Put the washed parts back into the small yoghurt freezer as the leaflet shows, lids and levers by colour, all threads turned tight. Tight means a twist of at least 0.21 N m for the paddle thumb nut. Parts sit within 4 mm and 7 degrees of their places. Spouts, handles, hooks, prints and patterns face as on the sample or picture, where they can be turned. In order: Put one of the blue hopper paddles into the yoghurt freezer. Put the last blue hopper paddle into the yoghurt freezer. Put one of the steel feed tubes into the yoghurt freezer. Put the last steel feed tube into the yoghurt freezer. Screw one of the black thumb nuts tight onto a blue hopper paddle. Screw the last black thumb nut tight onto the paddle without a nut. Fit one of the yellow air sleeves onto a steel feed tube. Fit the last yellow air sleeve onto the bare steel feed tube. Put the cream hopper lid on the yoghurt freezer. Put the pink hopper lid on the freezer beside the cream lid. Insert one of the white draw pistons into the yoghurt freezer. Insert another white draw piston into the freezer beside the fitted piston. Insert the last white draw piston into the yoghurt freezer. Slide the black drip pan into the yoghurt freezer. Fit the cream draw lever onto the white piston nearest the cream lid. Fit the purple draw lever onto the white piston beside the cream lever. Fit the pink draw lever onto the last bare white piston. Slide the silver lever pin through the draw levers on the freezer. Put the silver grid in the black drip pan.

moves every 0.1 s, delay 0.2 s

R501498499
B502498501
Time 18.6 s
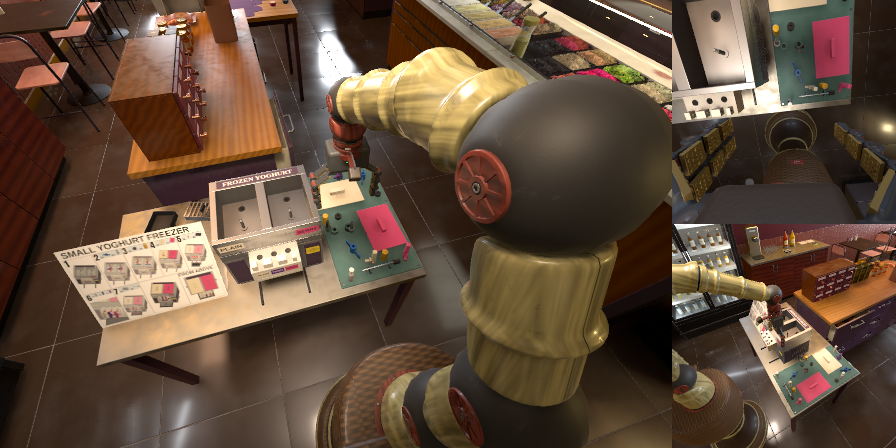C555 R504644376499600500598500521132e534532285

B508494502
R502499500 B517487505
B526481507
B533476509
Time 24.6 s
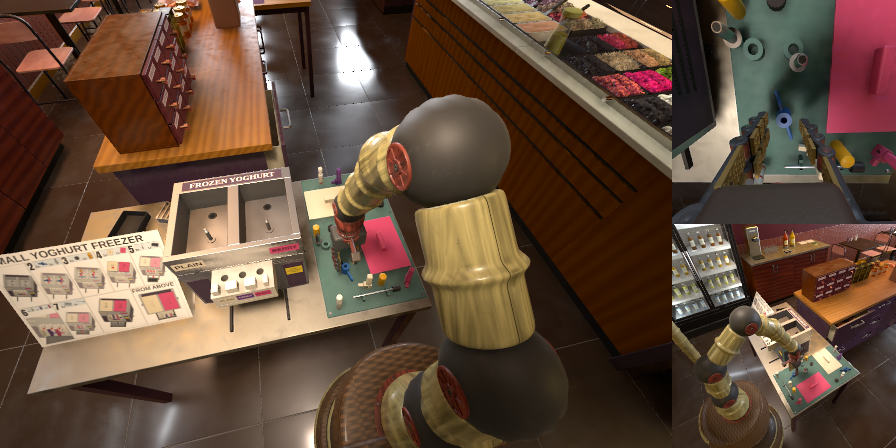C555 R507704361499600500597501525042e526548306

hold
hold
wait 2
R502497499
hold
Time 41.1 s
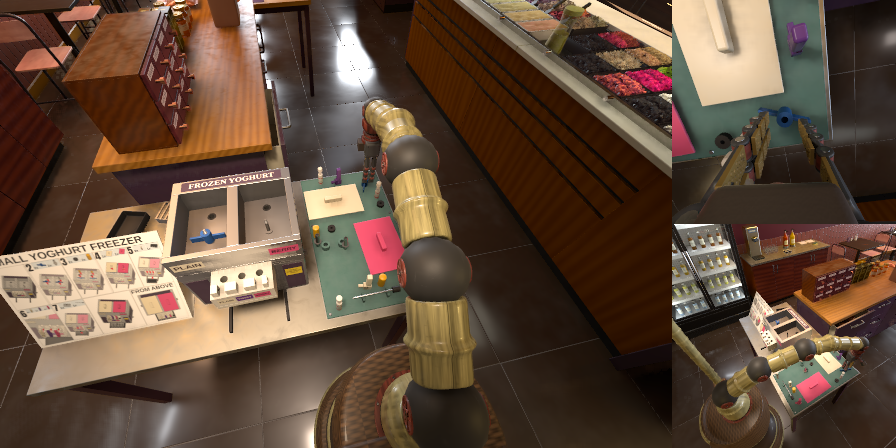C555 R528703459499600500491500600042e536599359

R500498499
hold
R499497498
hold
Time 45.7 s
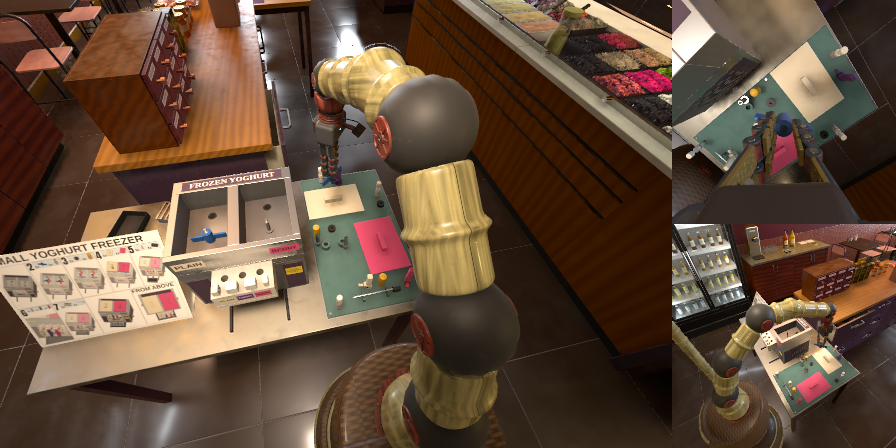C555 R492650411499600501544499590023e524546313

R471464464499515500500
R468470463499515501500
R465477461499515501500
R462486460499515500500
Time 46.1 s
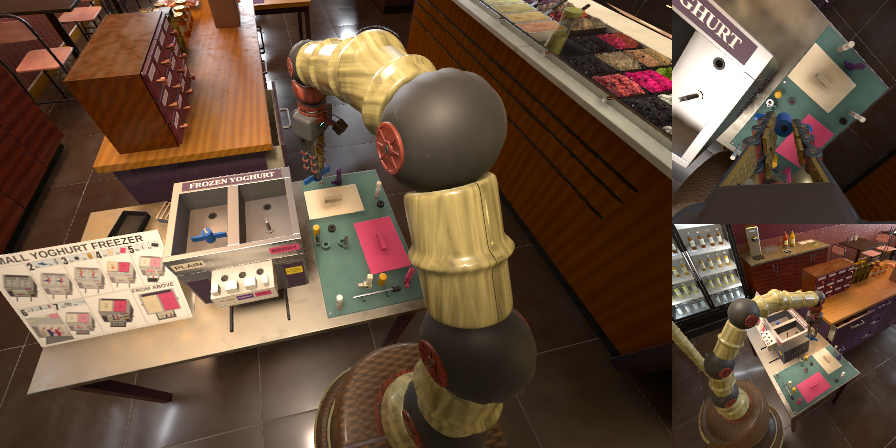C555 R480634395499600501563500578023e523539301

R460491460499514500500
R459497460499514500500
R460502462500514501500
R464512465500515501500
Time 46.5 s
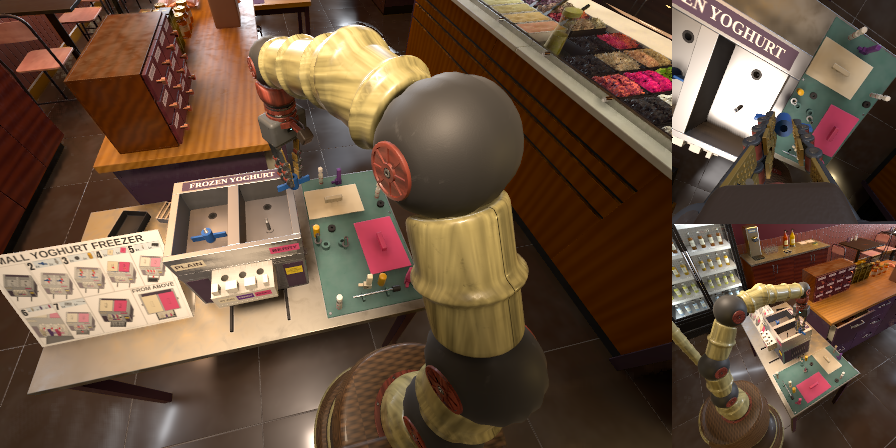C555 R466631381500600500575500566023e520536293

R470521470499515501500
R482525482499512501500
R493524492499507501500
R500514498
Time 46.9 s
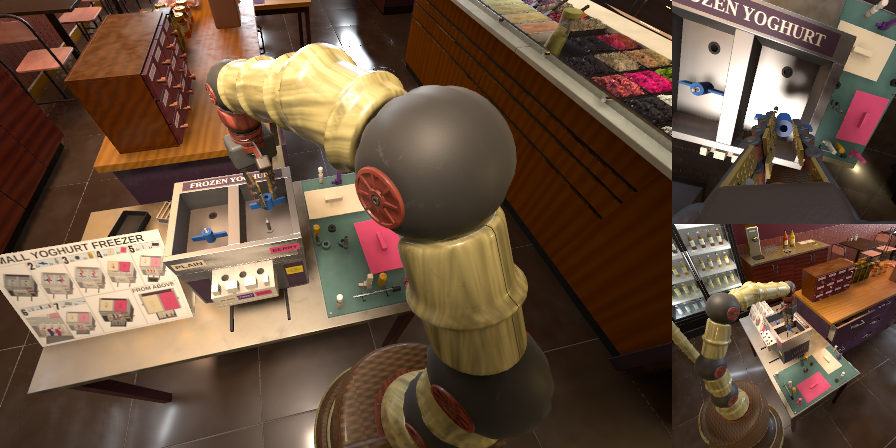C554 R452637368500600500587500549023e516537291

R502504499
R502498499
hold
hold
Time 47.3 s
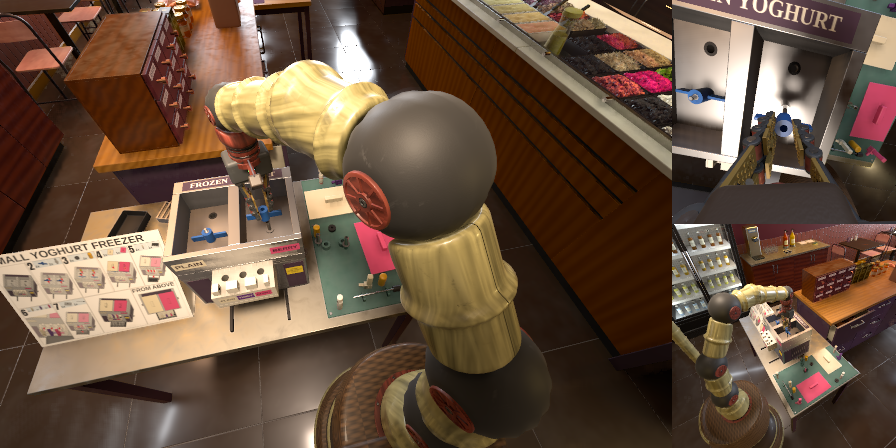C555 R451642367499600500589501545023e515538291

hold
hold
R502499500
hold
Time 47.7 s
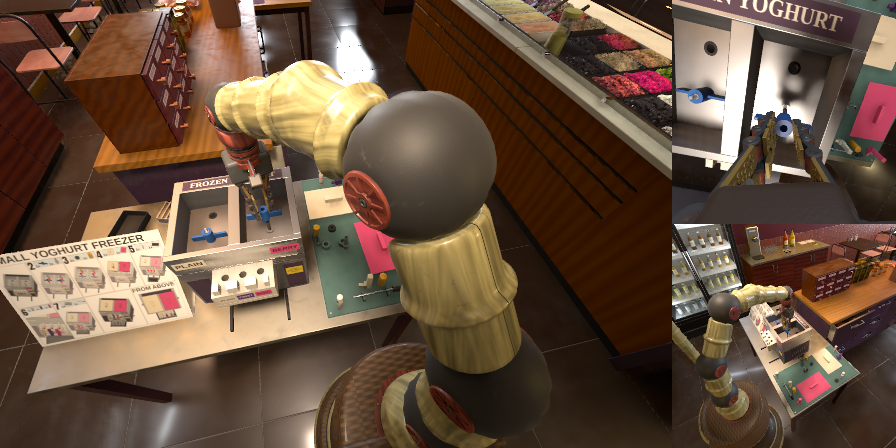C555 R451642367499600500589501546023e515538291

hold
R502498499
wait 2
R501500499
R501502499500499500500
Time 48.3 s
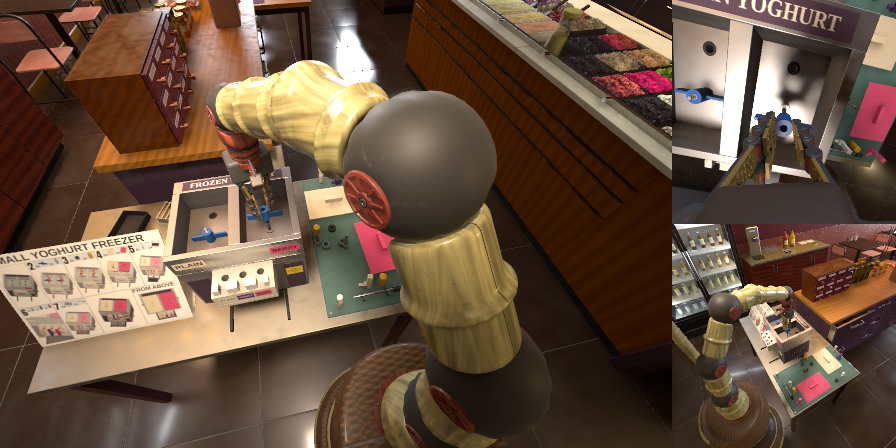C555 R451643367499600500589501546023e515538291

R501504499
R502504500
R502504500
R502503499
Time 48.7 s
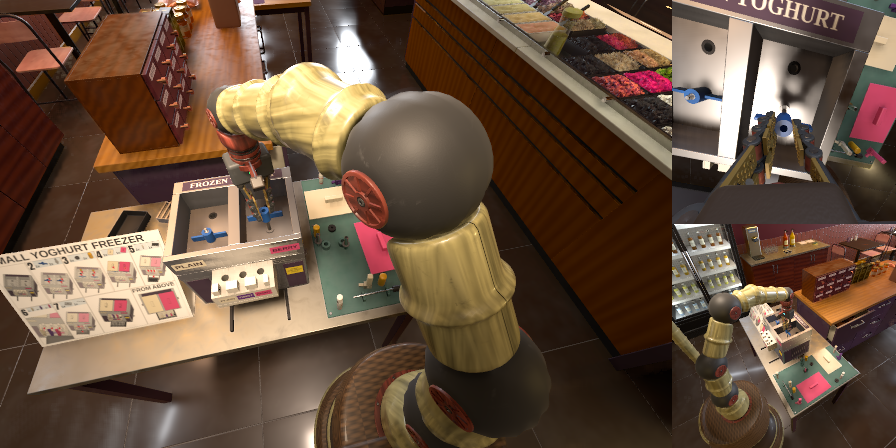C555 R451644367499600500589501546023e515538292

R501503499
R501503499
R501504499
R501504499
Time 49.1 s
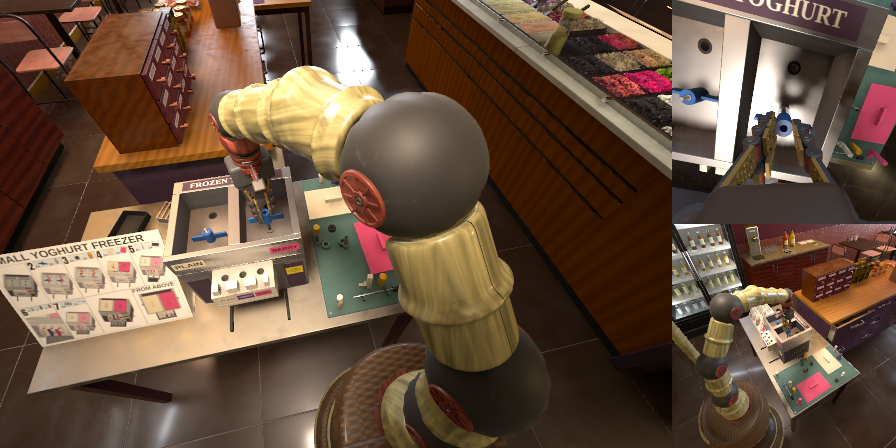C555 R451647368499600500589501546023e515539292

R501504499
R501506499
R501498499
hold
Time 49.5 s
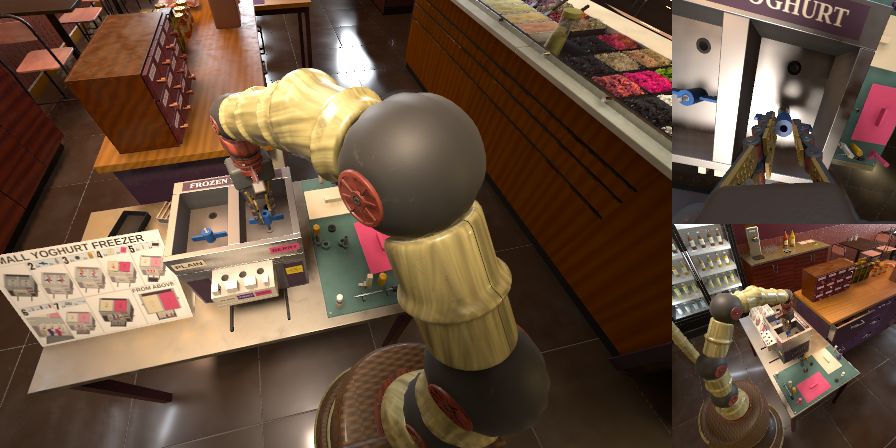C554 R451647368499600500589501546023e514539293

hold
hold
R502497499
hold
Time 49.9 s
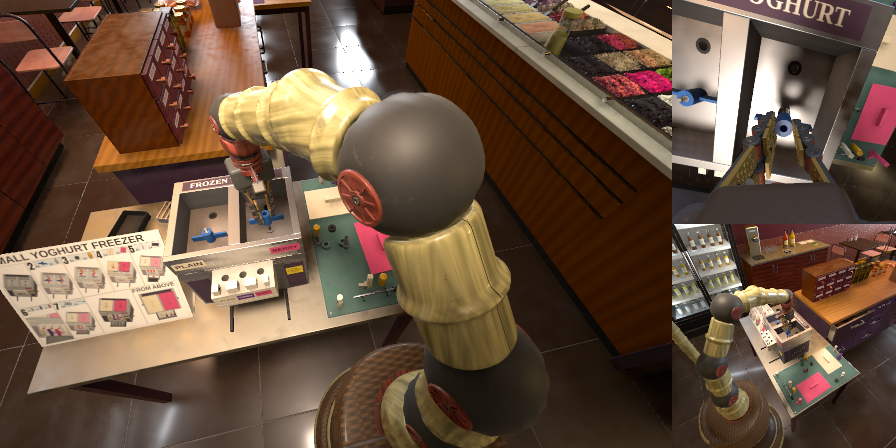C555 R452647367499600500589501546023e515539292

hold
R501499499
hold
R502499499
hold
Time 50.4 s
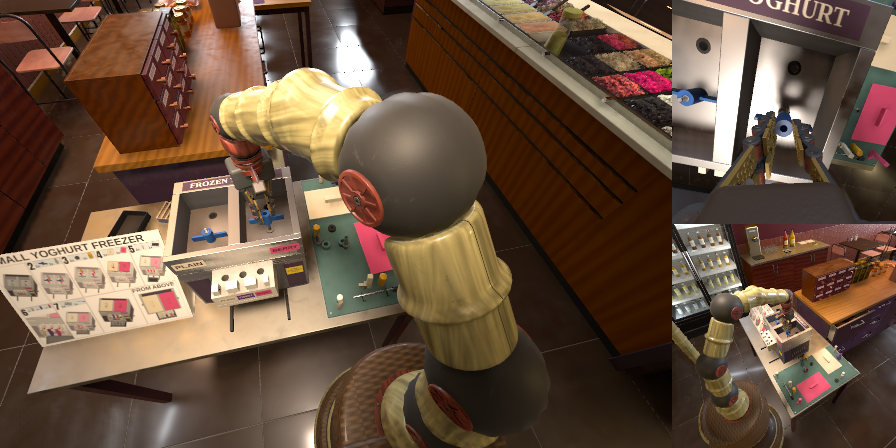C555 R451647367499600500589501546023e514539292

R502498500
R501498500
hold
R500498499
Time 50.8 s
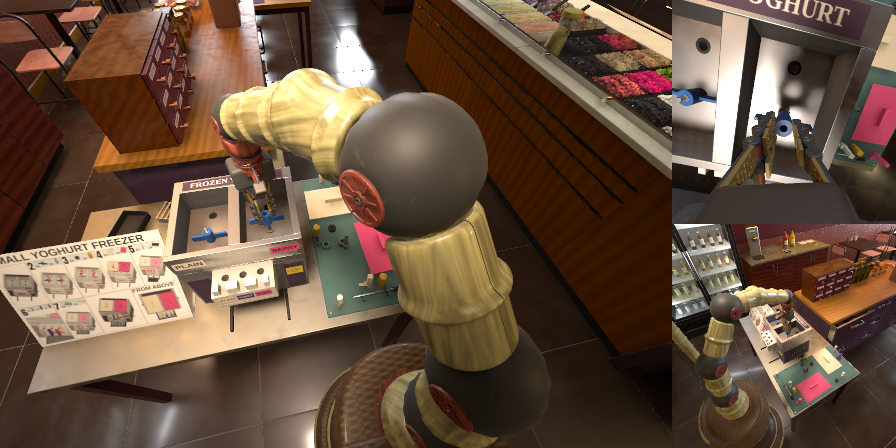C555 R452648368499600500589501546023e515539293

R501498498
hold
R502498498
R502498499
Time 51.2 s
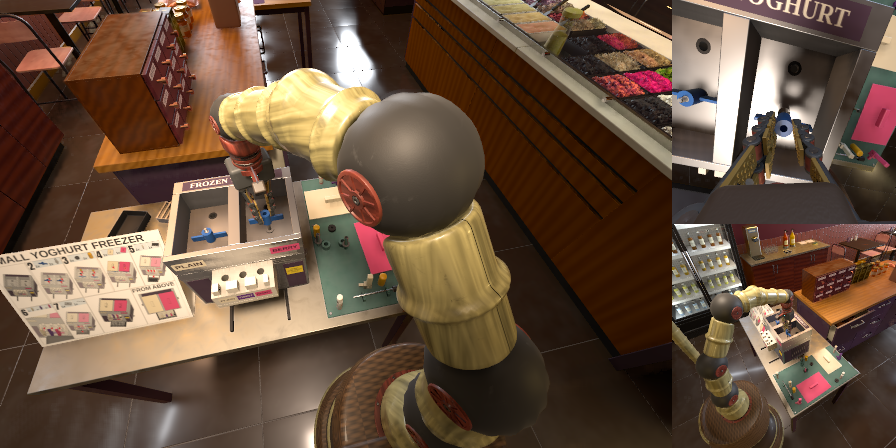C555 R451648367499600500589501546023e514539292

hold
R502499499
R502501499
R501503499
R501504499
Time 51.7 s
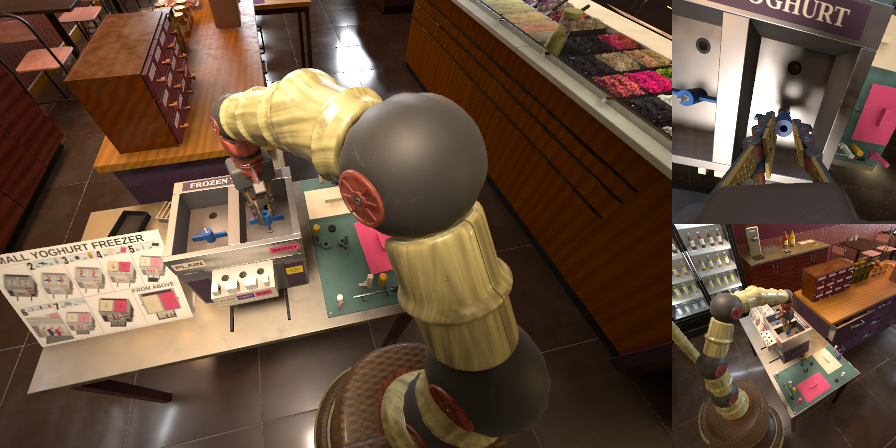C555 R452648367499600500589501546023e515539292

R501504499
R501504499
R502504499
R502504499
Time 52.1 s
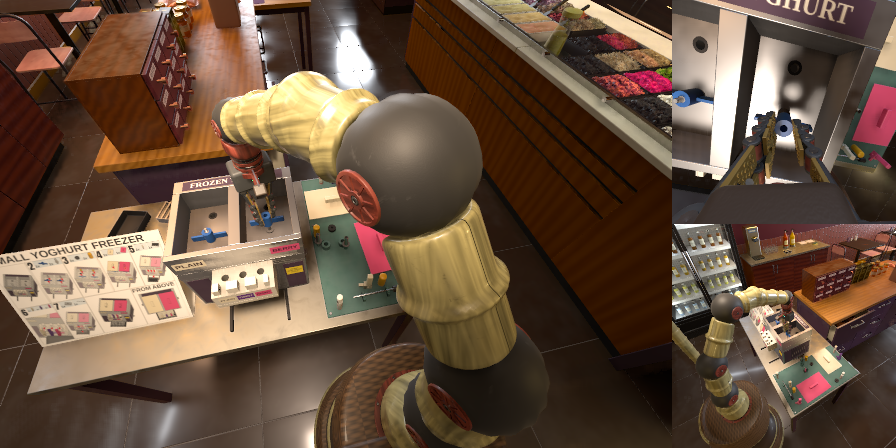C555 R451650368499600500589501546023e514539293

R502504499
R501504499
R501504499
R501503499
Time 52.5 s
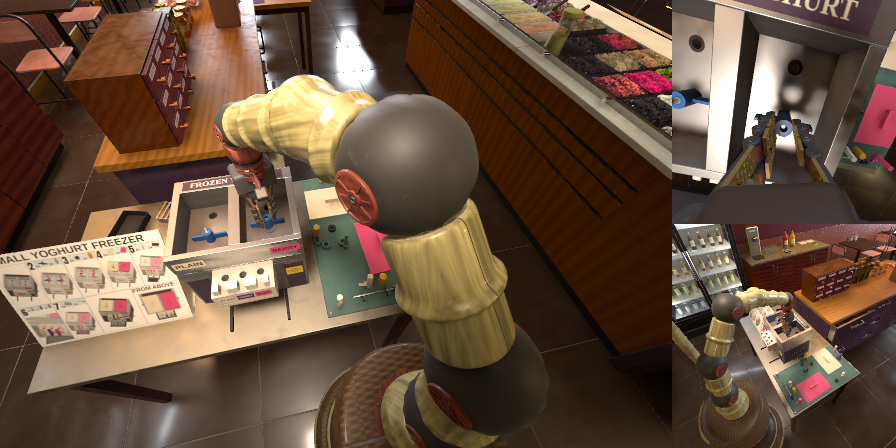C555 R452652368499600500589501546023e514540294

R501503499
R502504499
R502504499
R502503499
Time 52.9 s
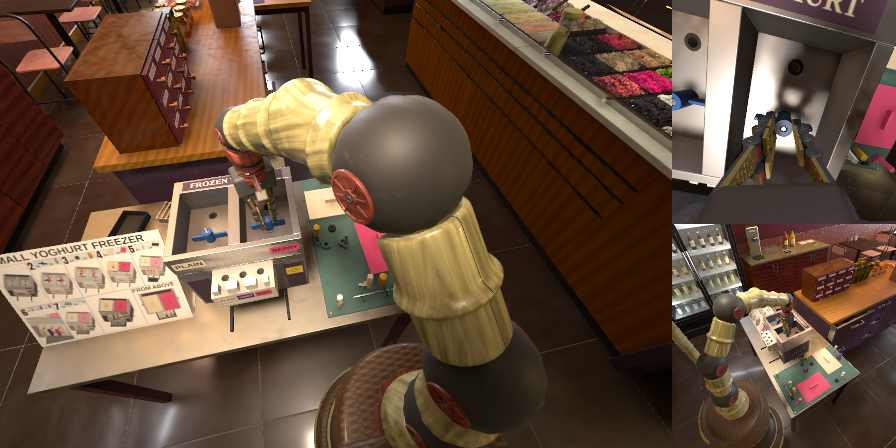C555 R451654368499600500589501546023e513541294

R501502499
hold
hold
hold
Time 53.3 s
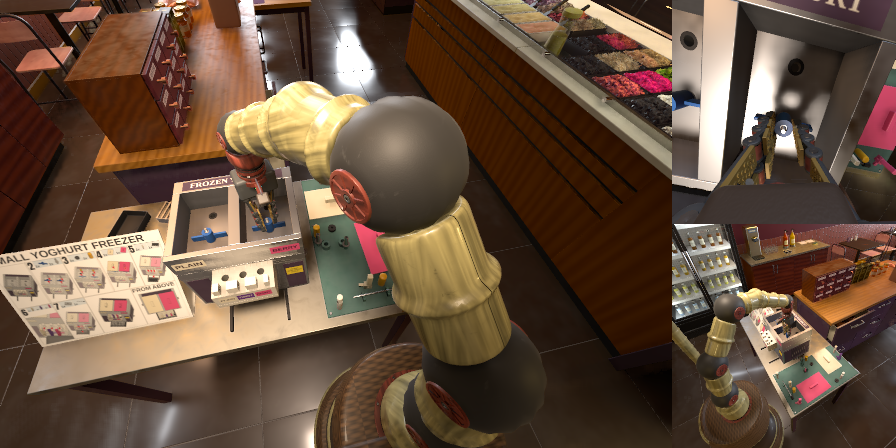C555 R452656368499600500589501546023e513541295

R501499499500500500513
hold
hold
hold
hold
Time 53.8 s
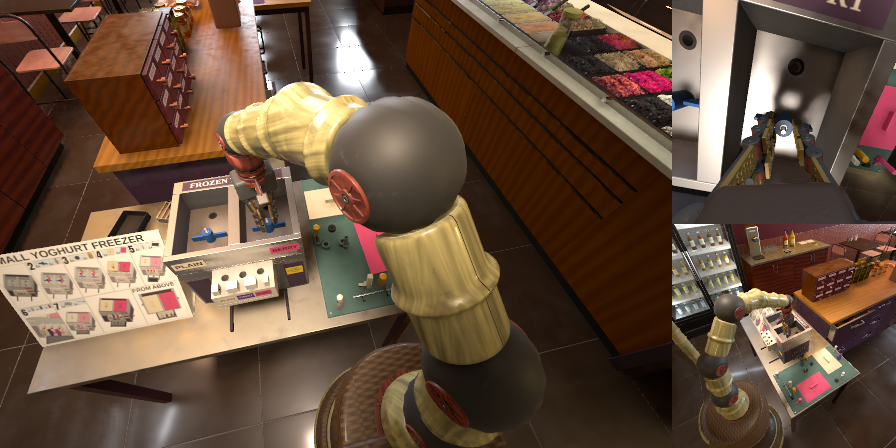C555 R451657367499600500589501546033e512541295

hold
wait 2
R502485499500500500494
R505471500
R516459504
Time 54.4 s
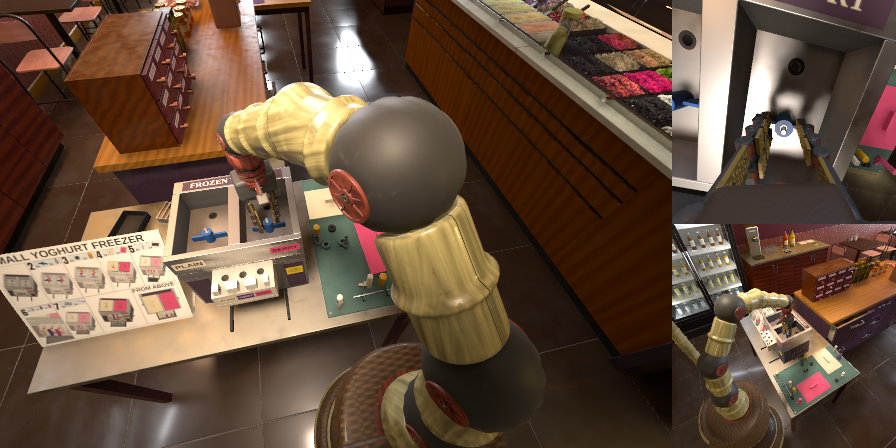C555 R451656367499600500589501546036e513541294

R530459507
R542464510500501500500
R550474512500502500500
R555490513500503500500
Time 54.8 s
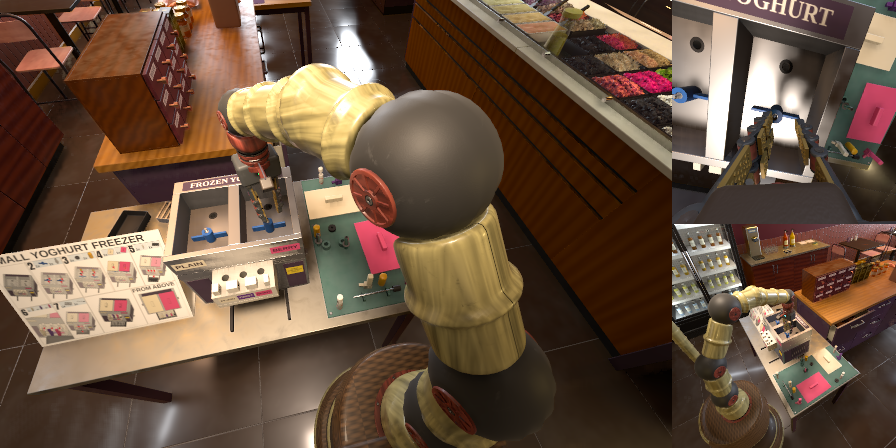C555 R459642370499600500589501546030e521536290

R556503514500504500500
R551520512500504499500
R544532511500504499500
R536544509
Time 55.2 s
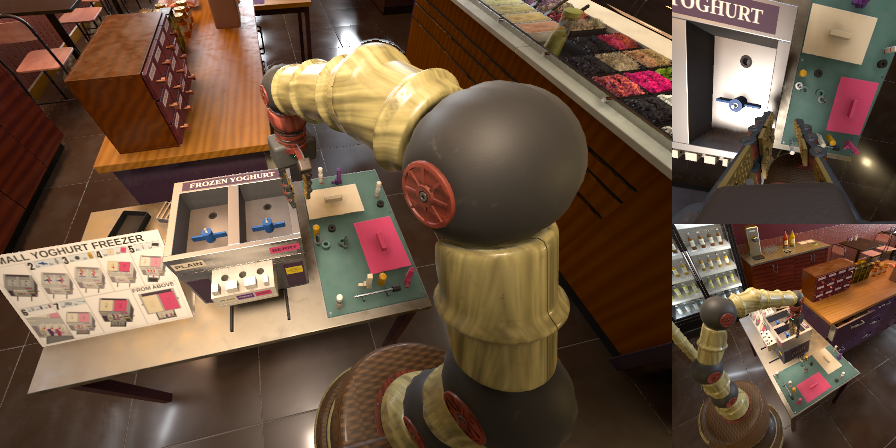C555 R480639375498600500591502542030e528534288

R530550508501502499500
R526553506
R524553506501501499500
R523553506
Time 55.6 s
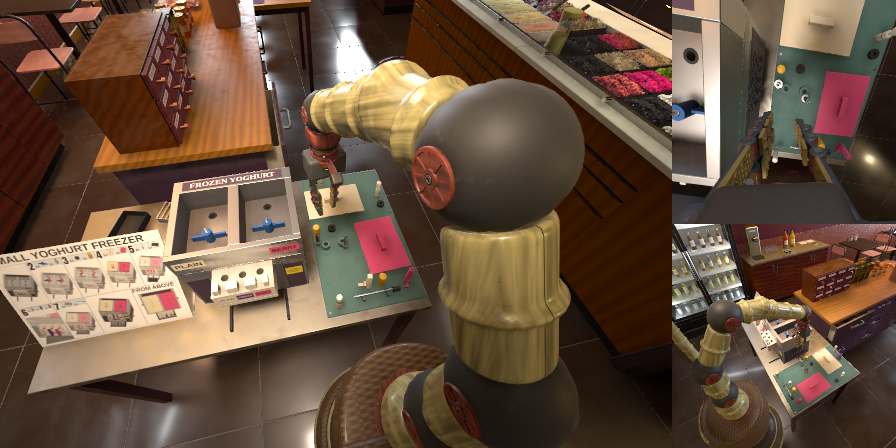C555 R495660380499600500592501539030e529538295

R523553506500501500500
R522552506
R520549505
R513540503
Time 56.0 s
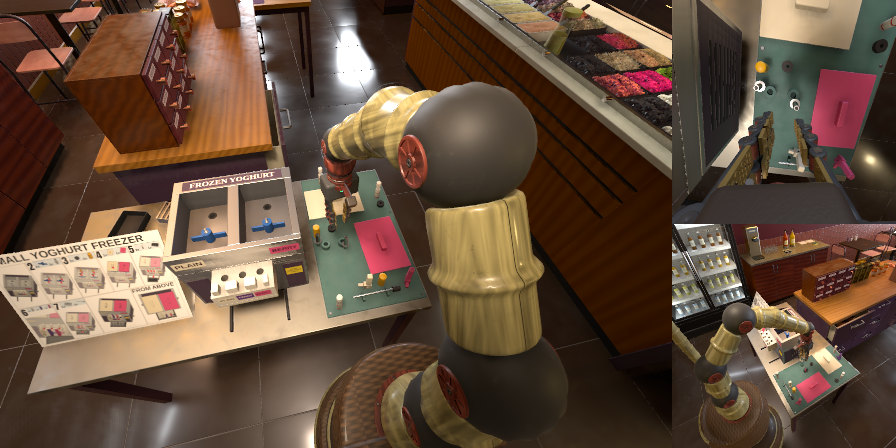C555 R503679382499600499593501538030e528545306

R507530501
R502515500
R501505499
hold
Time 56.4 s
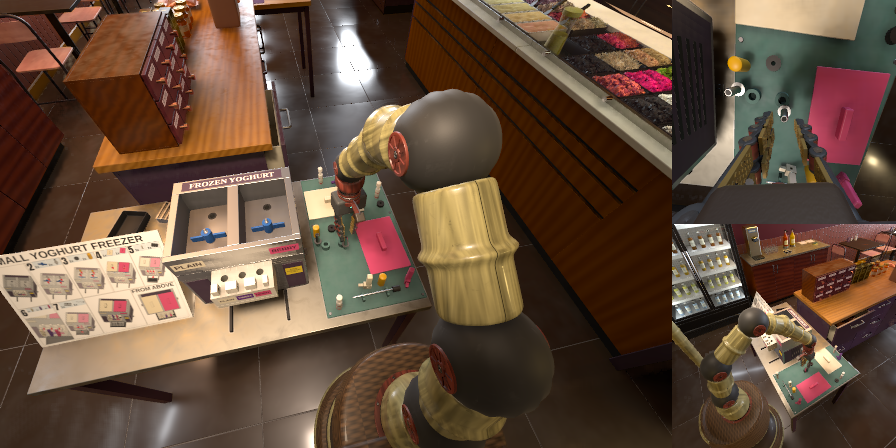C555 R507695383499600500593501537030e528551313

hold
hold
R500507500
R500515500
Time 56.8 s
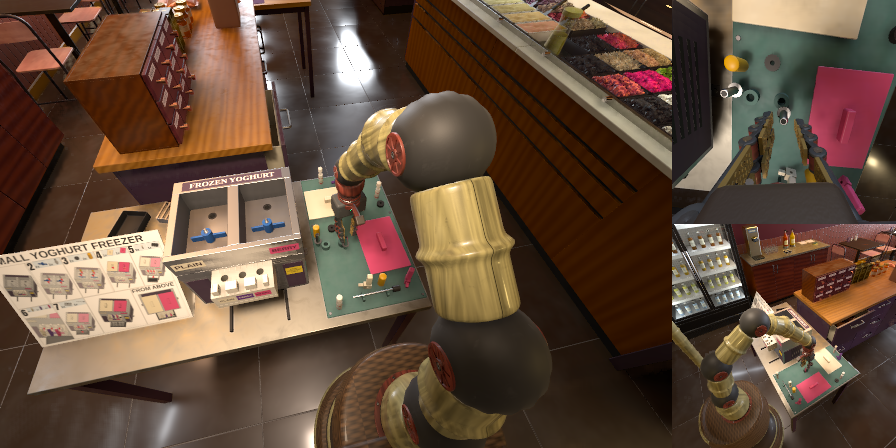C555 R507695384499600500593501538030e528551313

R501522499
R501521499
R501520498
R501516499
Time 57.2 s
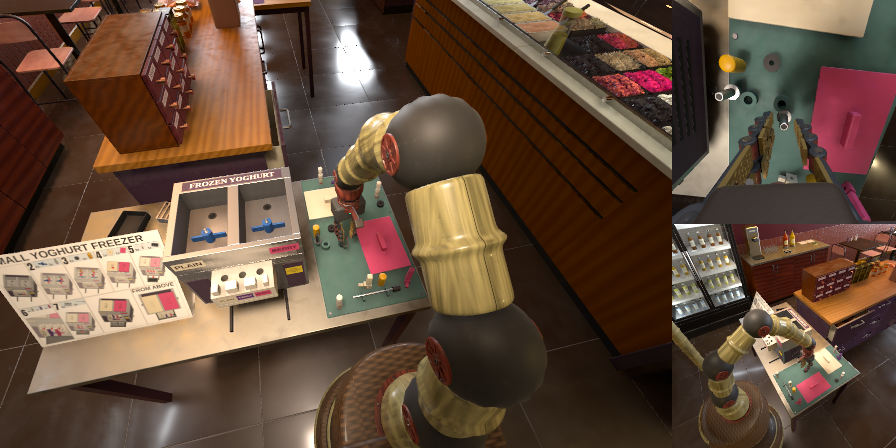C555 R507702384499600500593501538030e526555317

R501510499
hold
hold
hold
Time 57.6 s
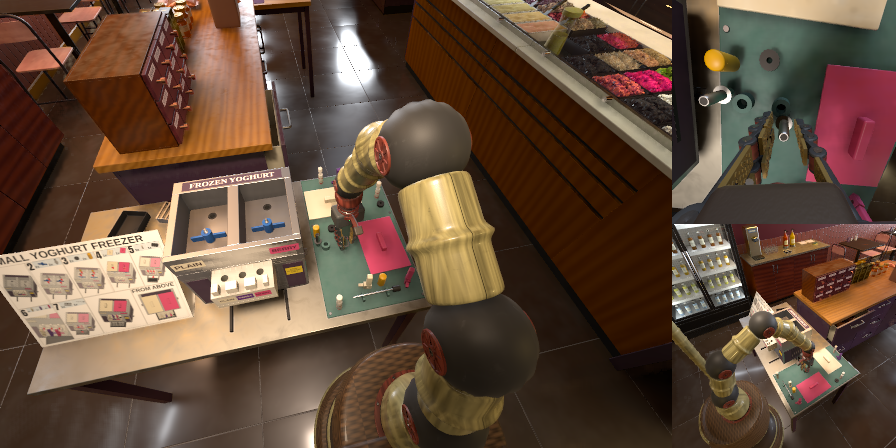C555 R507708384499600500593501538030e526557320

hold
R501498500501500500470
hold
hold
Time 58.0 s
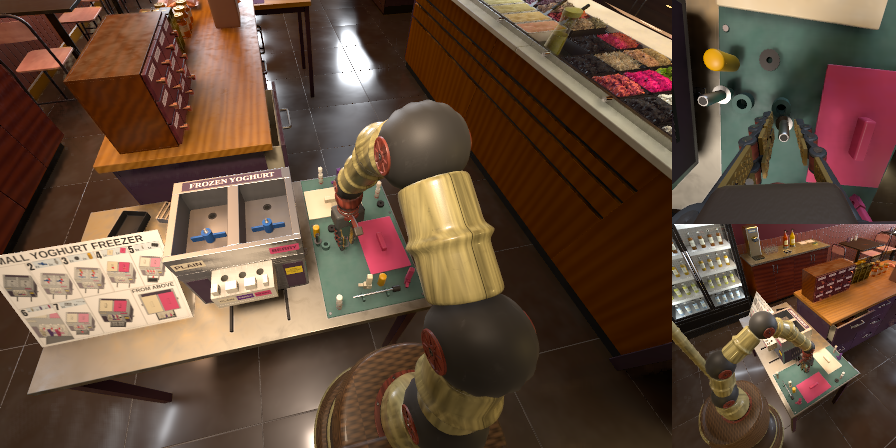C555 R507708384499600500593501537030e526557320

hold
hold
hold
hold
